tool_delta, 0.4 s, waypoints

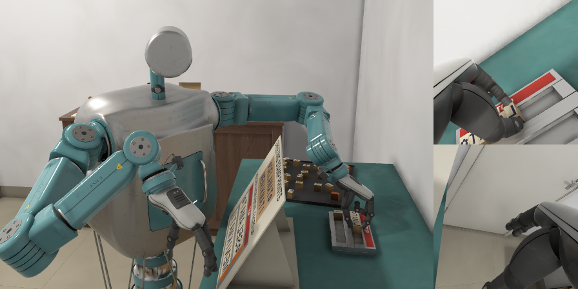R -65 473 732, 0 100 0, 71 0 -71, 96, tips 15 -12 123, 21 106 124, 4 106 125. L 371 606 1071, -5 98 -20, -98 -2 18, 9, tips 15 -29 124, 15 -63 125, 7 -44 63. Base. Camera 650, -1 32 95, 100 3 0

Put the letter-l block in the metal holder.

R500500500 L498500505500500500501t500501500i500499500m500500501
